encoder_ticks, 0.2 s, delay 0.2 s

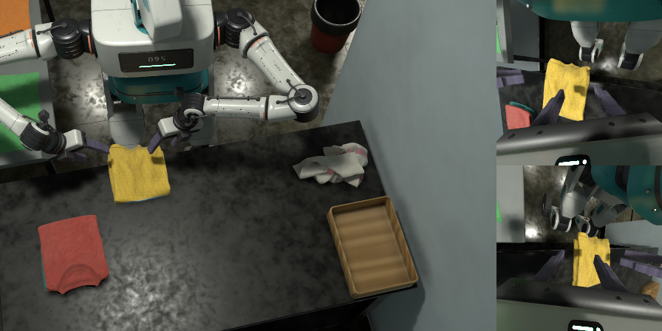R joints 92 82 -105 130 -68 67 -144, 277 -214 91, -18 49 -85, -1 87 50, 74. L joints 94 31 -104 135 80 -57 -56, 269 -4 88, -3 -38 -92, -33 88 -35, 75. Torso joints 283. Base. Camera 1182 8 1882, -41 12 -90, 13 99 7
3100,2986,856,3523,1278,2815,405,74,3122,2402,870,3579,2963,1396,1412,75,283,0,0,2048

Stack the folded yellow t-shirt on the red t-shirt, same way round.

3078,2974,844,3537,1252,2786,425,74,3096,2431,850,3605,2935,1436,1282,75,283,0,0,2048
